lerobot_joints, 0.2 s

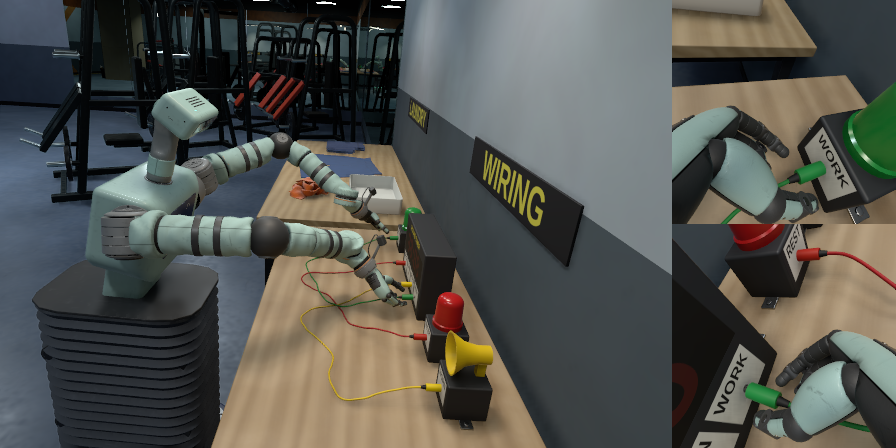R joints 107 25 -101 63 -144 73 -7, 744 -34 42, 78 39 -48, 12 -86 -50, 17, tips 13 18 105, 13 59 105, 5 36 62. L joints 114 68 -124 83 -134 46 -11, 723 384 64, 78 -30 -56, -5 -91 41, 27, tips 13 -12 104, 12 -66 105, 6 -37 57. Torso joints 155. Base. Camera 580 -1120 652, -2 93 -36, 100 4 6
{"right_j1.pos": 107.2, "right_j2.pos": 25.5, "right_j3.pos": -101.3, "right_j4.pos": 63.3, "right_j5.pos": -144.1, "right_j6.pos": 73.2, "right_j7.pos": -6.6, "right_grip.pos": 21, "right_thumb_x.pos": 13.0, "right_thumb_y.pos": 18.4, "right_thumb_z.pos": 104.6, "right_index_x.pos": 13.0, "right_index_y.pos": 59.5, "right_index_z.pos": 105.2, "right_middle_x.pos": 5.2, "right_middle_y.pos": 36.3, "right_middle_z.pos": 62.5, "left_j1.pos": 113.6, "left_j2.pos": 67.8, "left_j3.pos": -123.8, "left_j4.pos": 82.6, "left_j5.pos": -134.1, "left_j6.pos": 46.1, "left_j7.pos": -11.4, "left_grip.pos": 33, "left_thumb_x.pos": 12.8, "left_thumb_y.pos": -12.0, "left_thumb_z.pos": 104.3, "left_index_x.pos": 12.3, "left_index_y.pos": -66.3, "left_index_z.pos": 105.0, "left_middle_x.pos": 5.6, "left_middle_y.pos": -36.5, "left_middle_z.pos": 57.0, "t1.pos": 155.2, "forward.pos": 0.0, "left.pos": 0.0, "turn_left.pos": 0.0}

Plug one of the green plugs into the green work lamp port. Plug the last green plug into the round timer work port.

{"right_j1.pos": 107.3, "right_j2.pos": 24.6, "right_j3.pos": -101.4, "right_j4.pos": 62.1, "right_j5.pos": -143.8, "right_j6.pos": 74.0, "right_j7.pos": -6.6, "right_grip.pos": 21, "right_thumb_x.pos": 13.4, "right_thumb_y.pos": 18.0, "right_thumb_z.pos": 104.9, "right_index_x.pos": 12.5, "right_index_y.pos": 60.2, "right_index_z.pos": 105.8, "right_middle_x.pos": 5.2, "right_middle_y.pos": 36.3, "right_middle_z.pos": 62.7, "left_j1.pos": 118.8, "left_j2.pos": 74.2, "left_j3.pos": -125.3, "left_j4.pos": 93.0, "left_j5.pos": -137.9, "left_j6.pos": 50.9, "left_j7.pos": -11.0, "left_grip.pos": 37, "left_thumb_x.pos": 12.6, "left_thumb_y.pos": -9.5, "left_thumb_z.pos": 104.2, "left_index_x.pos": 12.3, "left_index_y.pos": -68.3, "left_index_z.pos": 105.0, "left_middle_x.pos": 4.8, "left_middle_y.pos": -36.5, "left_middle_z.pos": 61.4, "t1.pos": 155.2, "forward.pos": 0.2, "left.pos": 0.0, "turn_left.pos": 0.0}
